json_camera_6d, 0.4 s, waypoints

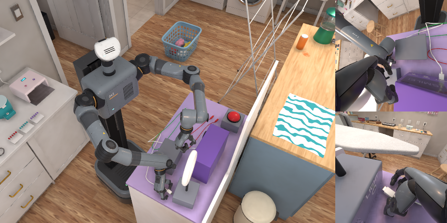R 5 467 1641, 46 65 61, -47 76 -45, 20, tips 17 21 107, 26 72 109, 6 44 75, -13 40 67. L 112 192 1520, 53 62 58, 82 -55 -16, 16, tips 17 -24 107, 26 -68 109, 6 -44 75, -13 -40 67. Base. Camera 2421, 1 -63 -78
{"right": {"position": [0.005, 0.467, 1.641], "rotation": [0.755, 0.076, -0.651, -0.467, 0.760, -0.453], "gripper": 0.020, "thumb": [0.017, 0.021, 0.107], "index": [0.026, 0.072, 0.109], "middle": [0.006, 0.044, 0.075], "ring": [-0.013, 0.040, 0.067]}, "left": {"position": [0.112, 0.192, 1.520], "rotation": [-0.219, -0.560, 0.799, 0.819, -0.551, -0.161], "gripper": 0.016, "thumb": [0.017, -0.024, 0.107], "index": [0.026, -0.068, 0.109], "middle": [0.006, -0.044, 0.075], "ring": [-0.013, -0.040, 0.067]}, "base": [0.000, 0.000, 0.000]}

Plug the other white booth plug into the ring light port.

{"right": {"position": [0.005, 0.467, 1.642], "rotation": [0.755, 0.076, -0.651, -0.466, 0.761, -0.451], "gripper": 0.018, "thumb": [0.017, 0.023, 0.107], "index": [0.026, 0.069, 0.109], "middle": [0.006, 0.044, 0.075], "ring": [-0.013, 0.040, 0.067]}, "left": {"position": [0.112, 0.193, 1.520], "rotation": [-0.219, -0.561, 0.799, 0.819, -0.550, -0.161], "gripper": 0.016, "thumb": [0.017, -0.024, 0.107], "index": [0.026, -0.068, 0.109], "middle": [0.006, -0.044, 0.075], "ring": [-0.013, -0.041, 0.067]}, "base": [0.000, 0.000, 0.000]}
